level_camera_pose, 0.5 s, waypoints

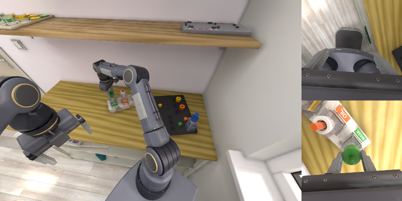R -300 574 596, 0 100 0, -24 0 -97, 42. L -257 361 137, 0 100 0, 59 0 81, 110. Base. Head -54 47. Camera 730, 0 74 68, 100 0 0
R425644399500600500476500403042 L436590284500600500559500581110 B500500500 E500500

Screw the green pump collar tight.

R425643399500600499474499403057 E501500
